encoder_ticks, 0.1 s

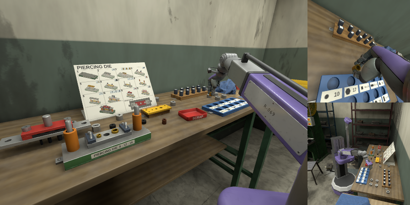R joints -8 107 121 2 -70 -3, 727 115 89, 1 0 -100, 98 19 1, 14, tips 16 33 122, 24 62 123, 7 62 122, -8 29 65, -17 31 58. Torso joints 471. Base. Camera -184 339 323, 93 14 -33, 15 -99 0
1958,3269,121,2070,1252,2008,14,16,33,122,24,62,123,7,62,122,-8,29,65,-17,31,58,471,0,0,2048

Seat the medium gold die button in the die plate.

1907,3286,96,2062,1228,2027,0,16,37,121,23,60,123,6,61,122,-8,30,68,-16,31,61,471,0,0,2048
